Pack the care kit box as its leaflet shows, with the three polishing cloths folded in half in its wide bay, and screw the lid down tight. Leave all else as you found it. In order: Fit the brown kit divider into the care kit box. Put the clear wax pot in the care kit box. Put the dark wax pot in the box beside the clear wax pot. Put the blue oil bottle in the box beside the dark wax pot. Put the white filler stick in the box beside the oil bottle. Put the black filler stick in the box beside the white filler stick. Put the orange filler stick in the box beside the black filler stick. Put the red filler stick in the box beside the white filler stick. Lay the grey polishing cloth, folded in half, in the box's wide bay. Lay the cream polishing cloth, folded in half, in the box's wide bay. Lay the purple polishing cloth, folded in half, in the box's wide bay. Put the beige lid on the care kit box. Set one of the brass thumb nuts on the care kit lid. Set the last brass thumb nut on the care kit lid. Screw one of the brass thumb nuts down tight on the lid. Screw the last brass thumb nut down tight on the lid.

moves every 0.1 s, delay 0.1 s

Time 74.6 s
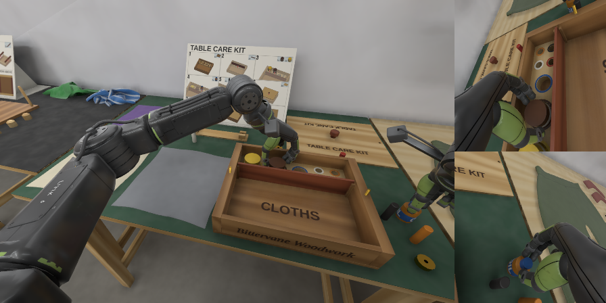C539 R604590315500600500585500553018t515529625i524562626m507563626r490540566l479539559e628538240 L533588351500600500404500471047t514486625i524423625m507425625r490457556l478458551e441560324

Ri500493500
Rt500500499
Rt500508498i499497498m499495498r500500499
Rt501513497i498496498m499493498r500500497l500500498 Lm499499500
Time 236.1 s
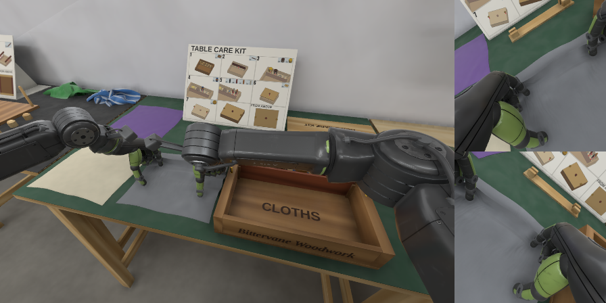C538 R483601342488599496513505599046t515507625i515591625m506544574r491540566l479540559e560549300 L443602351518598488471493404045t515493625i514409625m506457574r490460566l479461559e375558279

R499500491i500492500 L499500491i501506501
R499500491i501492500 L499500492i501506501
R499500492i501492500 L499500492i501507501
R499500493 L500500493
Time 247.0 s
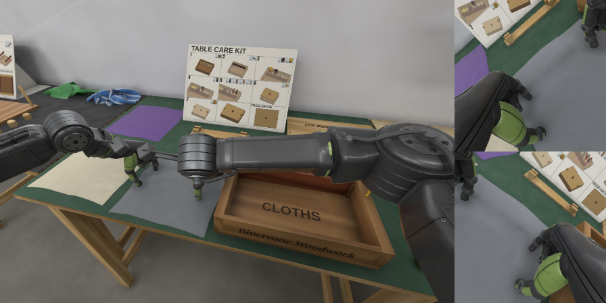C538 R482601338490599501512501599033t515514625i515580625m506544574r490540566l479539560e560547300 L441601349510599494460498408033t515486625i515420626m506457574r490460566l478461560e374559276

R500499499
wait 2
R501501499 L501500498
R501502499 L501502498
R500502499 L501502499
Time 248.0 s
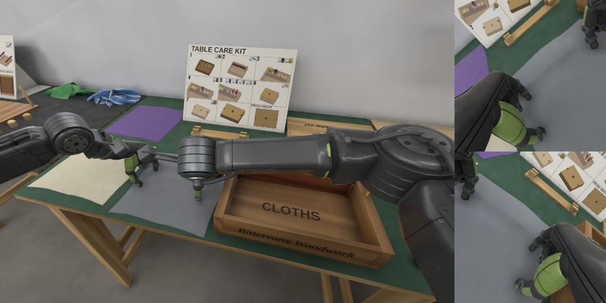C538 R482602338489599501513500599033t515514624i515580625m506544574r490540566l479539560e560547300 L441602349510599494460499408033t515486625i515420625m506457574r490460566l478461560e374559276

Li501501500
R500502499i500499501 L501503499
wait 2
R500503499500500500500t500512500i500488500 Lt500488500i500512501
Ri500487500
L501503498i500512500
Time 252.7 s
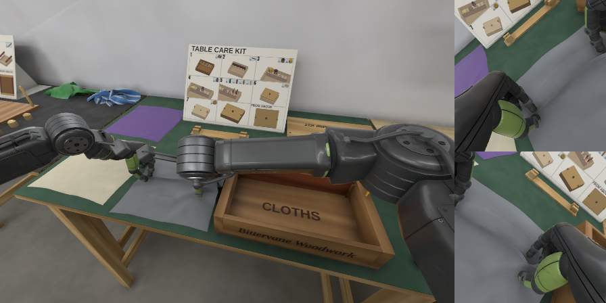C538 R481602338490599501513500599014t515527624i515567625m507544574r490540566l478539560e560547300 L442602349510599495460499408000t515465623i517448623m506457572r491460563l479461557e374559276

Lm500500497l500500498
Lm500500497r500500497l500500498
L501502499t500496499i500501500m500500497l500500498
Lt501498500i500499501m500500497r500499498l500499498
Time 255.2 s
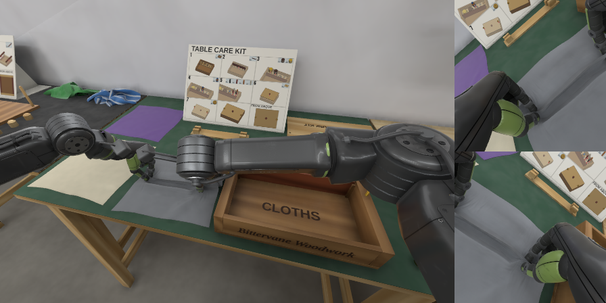C538 R481602338490599501513500599000t515541625i516555625m507544573r490540565l479539559e560547300 L442602349510599495460499408000t515462623i517448624m506455563r490457556l478458551e374559277

Rm500500497r500500497l501500497
Rm500500497r500500497
Rm500500497r500500497l500500498
Rm500500497r500500497l500500498
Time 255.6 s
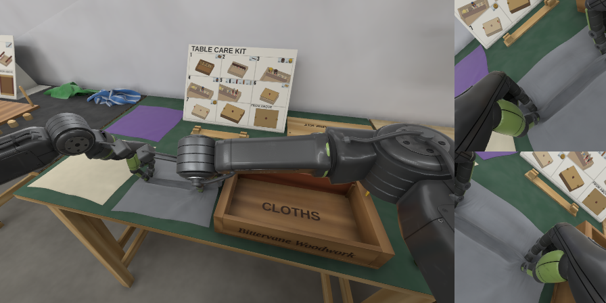C538 R481602338490599501513500599000t515541625i517555625m507544569r490540561l479540555e560547300 L442602349510599495460499408000t515462623i517448624m506455563r490457556l478458551e374559277

R500502500m500500497l500500498
Rm500500497r500501497l500501498
R500501500m500500497l500501498
Rm500500497
R500501501m500501498r499501499l500501499
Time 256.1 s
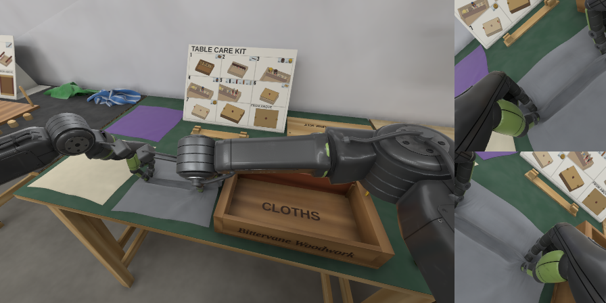C538 R481602339490599501513500599000t515541625i517555625m507544565r490541558l479540553e560547300 L442602349510599495460499408000t515462623i517448624m506455563r490457556l478458551e374559277

Rl500501499
Rm500501499r499501499
Rr500502499
hold
R500501501
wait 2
R501501501
hold
Rt503531485
hold
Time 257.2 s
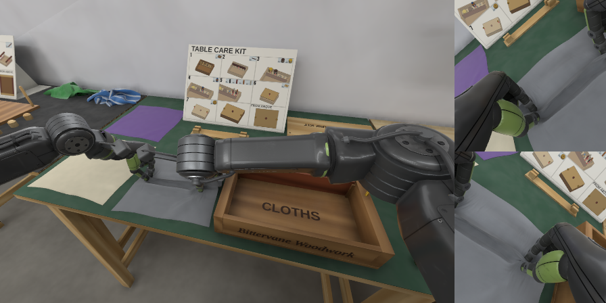C538 R481602339490599501512500599000t516541625i517555625m507545563r490543556l478541551e560547300 L442602349510599495460499408000t515462623i517448624m506455563r490457556l478458551e374559277

hold
R500500501 L501500499
R500498501e499507501 L501498499
R501496501 L501496500
R501494500 L501493500
R501492498 L501491499
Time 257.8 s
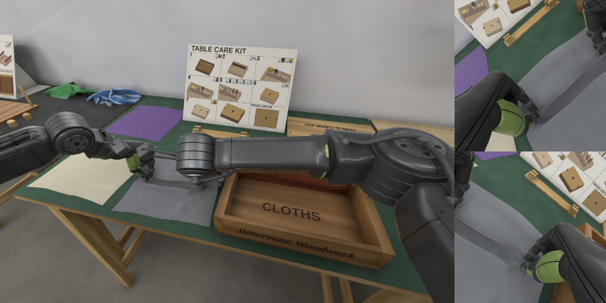C539 R480598337490599501513500599000t516541625i517555625m507545563r490543556l478541551e558545298 L440598347510599495460499408000t515462623i517448624m506455563r490457556l478458551e372556274

R500491498 L501490499
R501490499 L501490499
R501490499 L501489499
R501491499 L501490499
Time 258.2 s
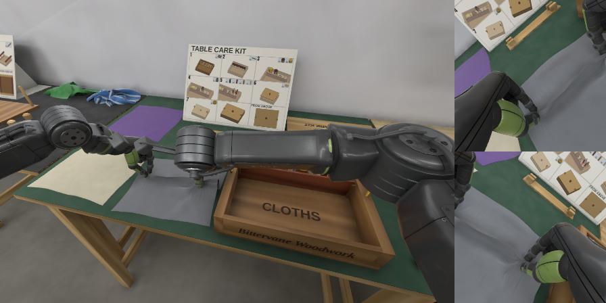C538 R481597339490599501513500599000t516541625i517555625m507545563r490543556l478541551e560547300 L442598349510599495460499408000t515462623i517448624m506455563r490457556l478458551e374559277

R501491499 L501490499
R501492499 L500491499
R500493499 L500493499
L501495499
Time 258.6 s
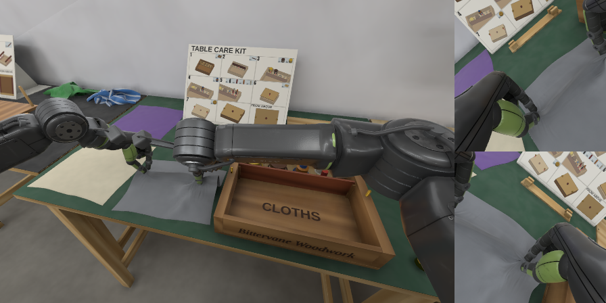C538 R481594339490599501513500599000t516541625i517555625m507545563r490543556l478541551e560545300 L442594349510599495460499408000t515462623i517448624m506455563r490457556l478458551e374558277

R501498499
hold
hold
hold
R500496499 L500496499
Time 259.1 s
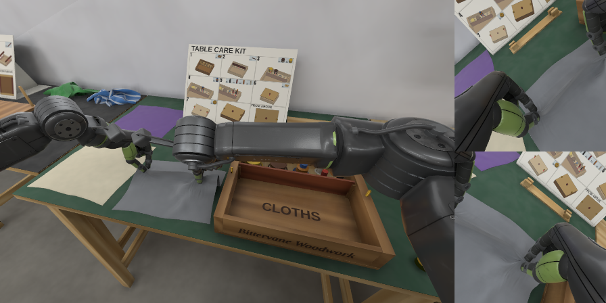C538 R481594339490599501513500599000t516541625i517555625m507545563r490543556l478541551e560544299 L442594349510599495460499408000t515462623i517448624m506455563r490457556l478458551e374558277

R500492499 L500493499
R501487499 L501488499
R501484499 L501483499
R501480499 L501479499
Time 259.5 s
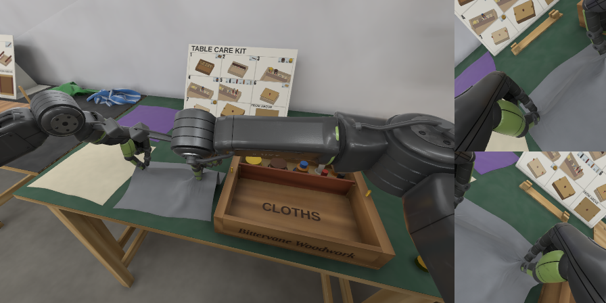C538 R481590339490599501513500599000t516541625i517555625m507545563r490543556l478541551e560543299 L442590349510599495460499408000t515462623i517448624m506455563r490457556l478458551e374558278

R501478499 L501478499
R501477499e498484496 L500477498
R501477500e498478494 L500477498
R501477499e498480494 L500477499
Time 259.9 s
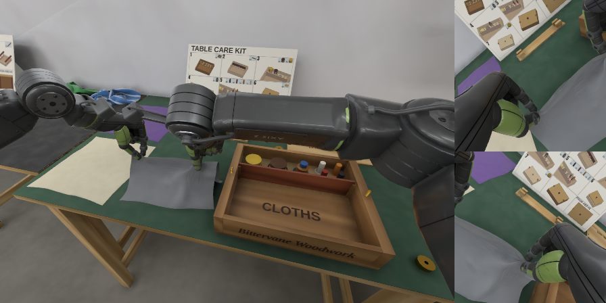C538 R481581339490599501513500599000t516541625i517555625m507545563r490543556l478541551e560537298 L442581349510599495460499408000t515462623i517448624m506455563r490457556l478458551e375557279

R501477499e497487496 L501477499
R501477499e497484494 L501477498
R501478498e497478492 L500477498
R500478497e497481492 L500477497
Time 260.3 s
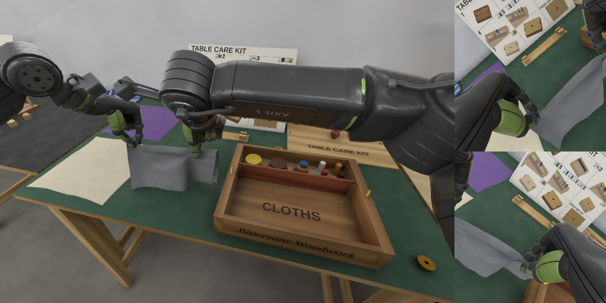C538 R481571339490599501512500599000t516541625i517555625m507545563r490543556l478541551e559529295 L442571348510599495460499408000t515462623i517448624m506455563r490457556l478458551e377556282

R500477497e497482492 L500477496
R500478496e496480490 L501478496
R500477495e496483491 L501478496
R500478495e496488493 L500478495
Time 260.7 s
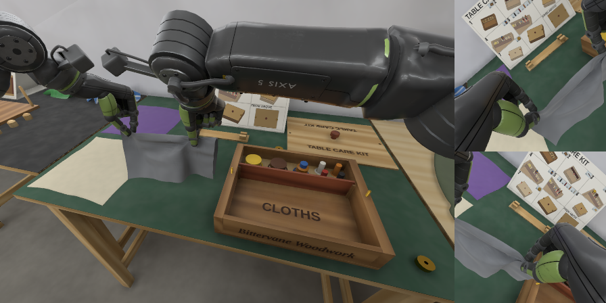C538 R481562338490599501512500599000t516541625i517555625m507545563r490543556l478541551e558520291 L442562347510599495460499408000t515462623i517448624m506455563r490457556l478458551e378554285

R500478495e496485491 L500477495
R500479495e496482489 L500478495
R500480495e496486491 L500480495
R500482496e496491494 L500482496
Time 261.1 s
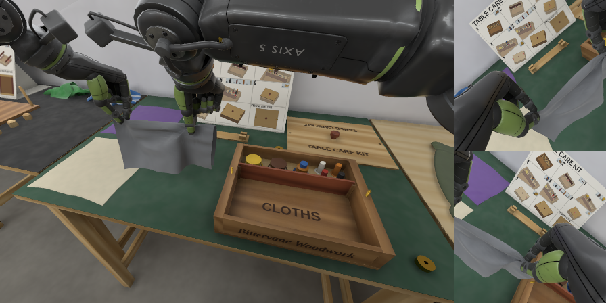C538 R481553336490599501512500599000t516541625i517555625m507545563r490543556l478541551e557514287 L441553345510599495460499408000t515462623i517448624m506455563r490457556l478458551e380551288

R500486497 L500486496
R501489497 L500490497
R501493497 L501493498
hold
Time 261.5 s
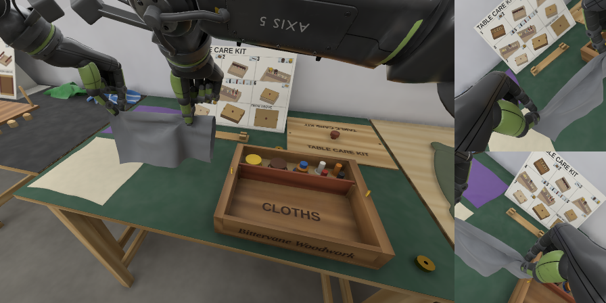C538 R481547335490599501512500599000t516541625i517555625m507545563r490543556l478541551e556511285 L441548344510599495460499408000t515462623i517448624m506455563r490457556l478458551e382549290

R501498499 L501498499
hold
hold
hold
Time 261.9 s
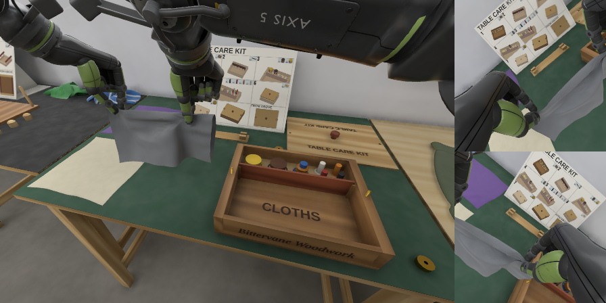C538 R481547335490599501512500599000t516541625i517555625m507545563r490543556l478541551e556510285 L441547344510599495460499408000t515462623i517448624m506455563r490457556l478458551e382549290

hold
hold
hold
hold
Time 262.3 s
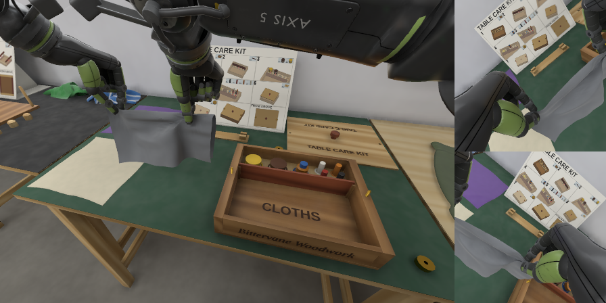C538 R481547335490599501512500599000t516541625i517555625m507545563r490543556l478541551e556510285 L441547344510599495460499408000t515462623i517448624m506455563r490457556l478458551e382549290

hold
hold
hold
R503499498 L503498498
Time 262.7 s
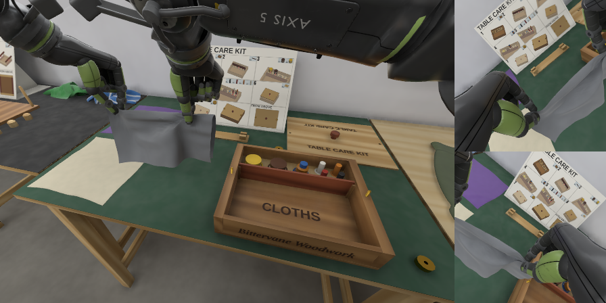C538 R481547335490599501512500599000t516541625i517555625m507545563r490543556l478541551e556510285 L441547344510599495460499408000t515462623i517448624m506455563r490457556l478458551e382549290

R505499497 L505498497
R508499496 L509499495
R511499494 L511499494
R515499493 L514499494
